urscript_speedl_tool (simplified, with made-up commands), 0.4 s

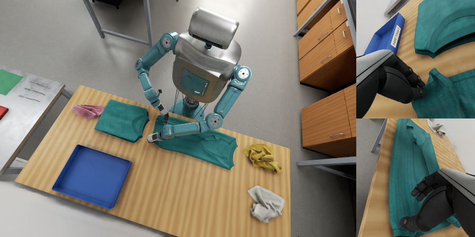R -40 1021 426, 0 100 0, 69 0 -72, 48, tips 15 15 125, 21 79 126, 4 78 125. L -100 1026 226, 0 100 0, 97 0 23, 0, tips 14 -35 125, 21 -50 125, 4 -50 126. Base. Camera 1887, 7 93 36, 100 -7 0

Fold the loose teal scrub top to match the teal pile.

right: speedl(in_tool([-0.016, -0.032, 0.035, 0.00, 0.00, 0.00]), a=5)
right: rq_move(126)
right: set_thumb([0.000, 0.000, 0.000])
right: set_index([0.000, 0.000, 0.000])
right: set_middle([0.000, 0.000, 0.000])
left: speedl(in_tool([0.012, -0.021, 0.045, 0.00, 0.00, 0.00]), a=5)
left: rq_move(255)
left: set_thumb([0.000, 0.000, 0.000])
left: set_index([0.000, 0.000, 0.000])
left: set_middle([0.000, 0.000, 0.000])
set_base([0.000, 0.000, 0.000])
